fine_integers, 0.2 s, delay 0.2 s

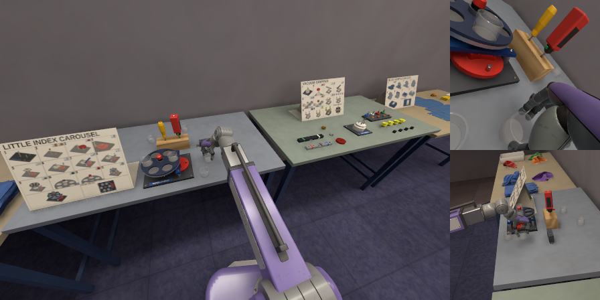R 664 215 45, 1 0 -100, 74 67 1, 42, tips 15 16 122, 23 73 123, 7 73 123, -8 29 70, -17 30 62. Base. Camera 40 165 644, 74 -6 -67, -8 -100 0
66360,21479,4460,12724,28636,48,4208,1514,1592,12212,2347,7302,12327,671,7299,12307,-793,2913,6981,-1713,3049,6180,0,0,0

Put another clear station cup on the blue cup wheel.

66284,22616,12674,12240,28857,21,2688,1606,2407,12117,2369,6944,12276,659,6891,12211,-793,2913,6681,-1597,3062,6286,0,-2,1
